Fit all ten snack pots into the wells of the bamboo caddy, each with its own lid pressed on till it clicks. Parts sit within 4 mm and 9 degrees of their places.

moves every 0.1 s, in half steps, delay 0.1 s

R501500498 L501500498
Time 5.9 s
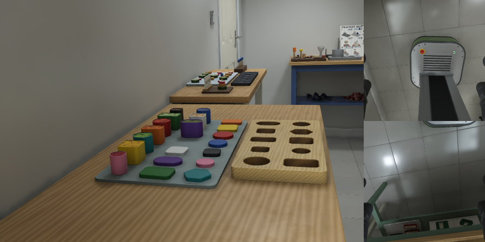C514 R668534469500600500459500409126t518426647i518574647m482574647r482426647e733499439 L627553401500600500541500591126t518574647i518426647m482426647r482574647e685505353

B502499500
B507497501
B514494503
B520491504
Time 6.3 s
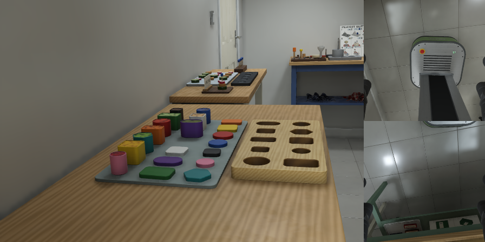C514 R666534470500600500460500409126t518426647i518574647m482574647r482426647e731499442 L626552402500600500540500592126t518574647i518426647m482426647r482574647e683505355

B527488505
B534485505
B539482506
B544480508
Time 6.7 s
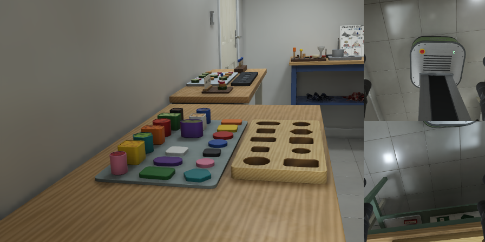C514 R654534481500600500461500408126t518426647i518574647m482574647r482426647e720499453 L615553412500600500539500592126t518574647i518426647m482426647r482574647e674505366

B548479509
B553477509
B556475510
L499500502 B559474510
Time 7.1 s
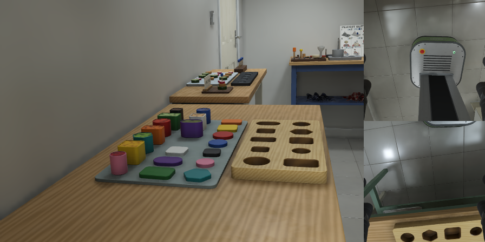C514 R635534497500600500464500407126t518426647i518574647m482574647r482426647e701499471 L598553427500600500536500593126t518574647i518426647m482426647r482574647e658505382

R497500503 B561473511
B563472511
B563472511
B562473510
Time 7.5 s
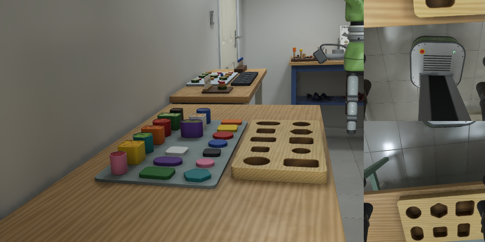C514 R608534519500600500467500406126t518426647i518574647m482574647r482426647e679499492 L574553448500600500533500594126t518574647i518426647m482426647r482574647e638505402

B561473510
B559474511
B556475510
B553476509
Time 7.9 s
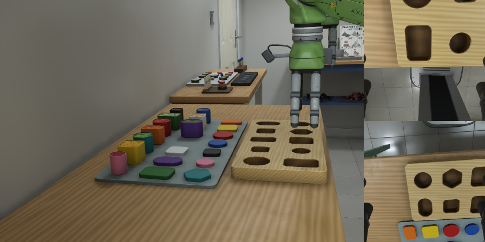C514 R585534536500600500470500405126t518426647i518574647m482574647r482426647e656499512 L553553464500600500530500595126t518574647i518426647m482426647r482574647e619505420

B549478509
B544481508
B539483507
B534485506
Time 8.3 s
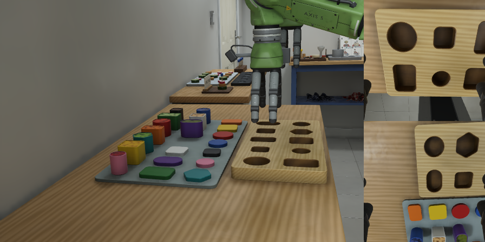C514 R568534548500600500472500404126t518426647i518574647m482574647r482426647e639499526 L538553475500600500528500596126t518574647i518426647m482426647r482574647e604505433

B528487505
B521490503
B514494502
B508497501
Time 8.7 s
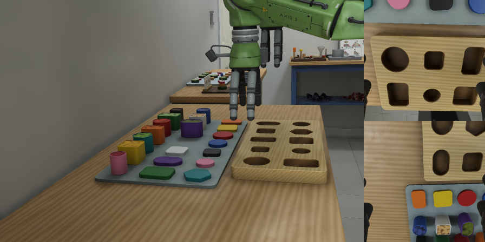C514 R561534553500600500473500404126t518426647i518574647m482574647r482426647e631499533 L531553480500600500527500596126t518574647i518426647m482426647r482574647e596505440

hold
hold
hold
hold
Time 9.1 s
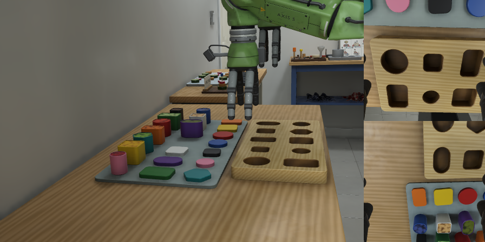C514 R561534553500600500473500404126t518426647i518574647m482574647r482426647e630499533 L531553479500600500527500596126t518574647i518426647m482426647r482574647e595505440

hold
hold
hold
hold
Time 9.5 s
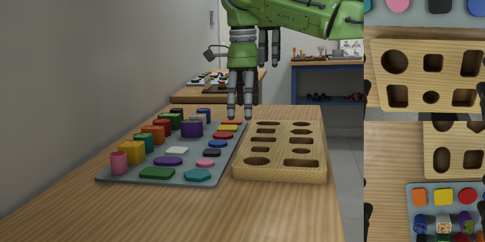C514 R560534553500600500473500404126t518426647i518574647m482574647r482426647e630499533 L531553480500600500527500596126t518574647i518426647m482426647r482574647e595505440

hold
R489498504t500503500i500498500m500498500r500502500 L482496484
R472500511t500508500i500492500m500492500r500508500 L458492469500498500500e477506512
R449502519t500512500i500488500m500488500r500512500 L433488453500492500500
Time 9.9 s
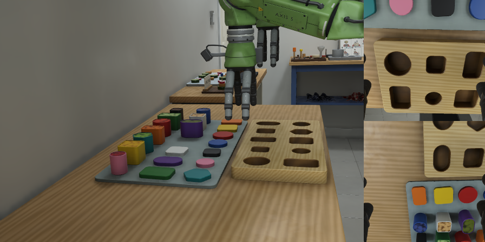C514 R558534554500600500473500404125t518430647i518571647m482571647r482429647e626499534 L527552476500600500526500597126t518574647i518426647m482426647r482574647e593505442

R430500527t500511500i500489500m500489500r500511500 L418488439500484500500
R419496530t500508499i500489499m500489499r500511499 L421486424500476500500
R420496529t500506500i500489500m500489500r500511500 L438486410499474502500
R423498528t500504500i500489500m500489500r500511500 L461488398499472502500
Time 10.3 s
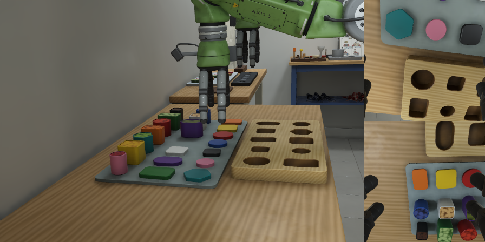C514 R541534560501600500473500404098t518442646i518556647m482556647r482444647e610498539 L510549461501600501511499599126t518574647i518426647m482426647r482574647e583504443

R424504530t500505500i500488500m500488500r500512500 L482488389499472502500
R426512531t500507500i500489500m500489500r500511500e428502522 L497488387499472502500
R427520530t500508500i500489500m500489500r500511500e435498520 L507490387497472500500
R430532527t500509500i500495500m500495500r500505500 L514494388497472500500
